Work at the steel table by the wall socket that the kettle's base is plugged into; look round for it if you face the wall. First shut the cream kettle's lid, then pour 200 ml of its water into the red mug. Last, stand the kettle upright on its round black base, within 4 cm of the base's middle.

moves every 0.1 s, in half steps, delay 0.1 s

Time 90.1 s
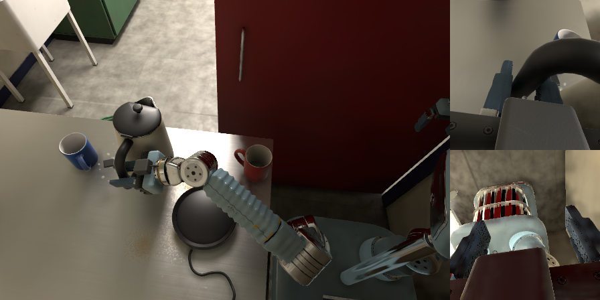C557 R685698392500600500599500486094e691666317 L433660328406532508505489599031e549673282

L510484487507504486500
L522478480506510484500
L546472465506514489500
L570466450508520494500
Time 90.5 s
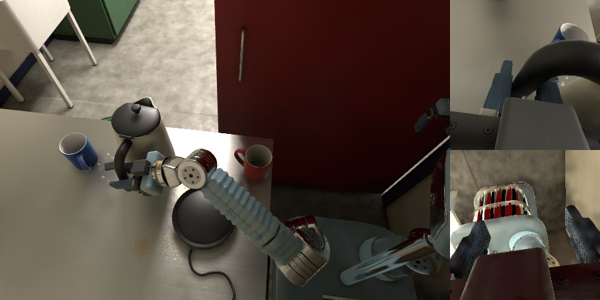C557 R685698392500600500599500486094e691666317 L436658325409540513509490599031e547675279

L589466443508524499500
L600466444506530499500
L604472453506532499500
L609476464506536499500e522550430
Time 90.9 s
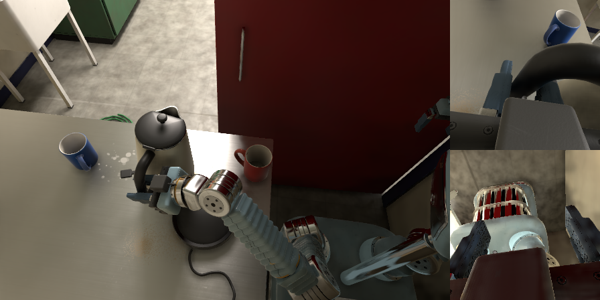C557 R685698392500600500599500486094e691666317 L453653315412540527527492596032e555682264

L609478471503536501500e517548438
L604472469495534504500e513540453
L584460462489526509500e511522474
L558448451484516513500e507506491
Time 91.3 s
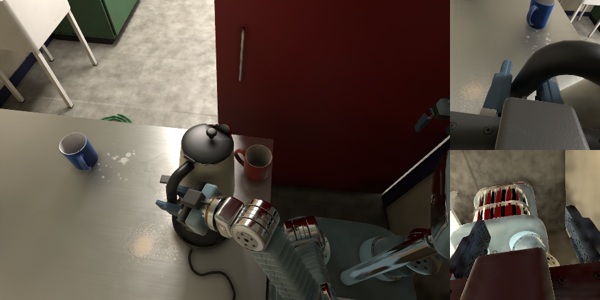C557 R685698392500600500599500486094e691666317 L472649309418538543547501588032e558690254

L535440446479508518500e505490507
L521440452476502519500e504484514
L516446467476500519500e503480518
L513452486476498519500e505480517
